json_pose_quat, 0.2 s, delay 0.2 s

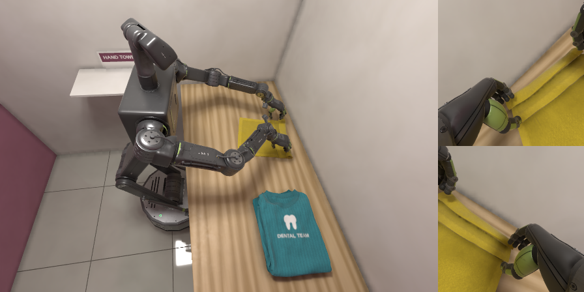R 663 27 78, 15 4 -99, 99 2 15, 42, tips 15 18 125, 21 76 125, 4 76 125, -13 76 121, -27 78 109. L 684 249 80, 15 -6 -99, -98 14 -15, 42, tips 15 -18 124, 21 -75 126, 4 -76 125, -12 -76 122, -28 -78 109. Base. Camera 233 -625 1020, 7 56 -82, 100 -2 7
{"right": {"position": [0.663, 0.027, 0.078], "rotation": [0.039, 0.698, 0.712, 0.070], "gripper": 0.042, "thumb": [0.015, 0.018, 0.125], "index": [0.021, 0.076, 0.125], "middle": [0.004, 0.076, 0.125], "ring": [-0.013, 0.076, 0.121], "little": [-0.027, 0.078, 0.109]}, "left": {"position": [0.684, 0.249, 0.080], "rotation": [0.036, -0.654, 0.753, -0.070], "gripper": 0.042, "thumb": [0.015, -0.018, 0.124], "index": [0.021, -0.075, 0.126], "middle": [0.004, -0.076, 0.125], "ring": [-0.012, -0.076, 0.122], "little": [-0.028, -0.078, 0.109]}, "base": [0.000, 0.000, 0.000]}

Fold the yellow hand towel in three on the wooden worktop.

{"right": {"position": [0.625, 0.029, 0.075], "rotation": [0.015, 0.700, 0.712, 0.049], "gripper": 0.043, "middle": [0.004, 0.075, 0.125], "ring": [-0.012, 0.075, 0.122]}, "left": {"position": [0.652, 0.252, 0.076], "rotation": [0.009, -0.653, 0.756, -0.052], "middle": [0.004, -0.076, 0.126], "ring": [-0.013, -0.076, 0.121]}}
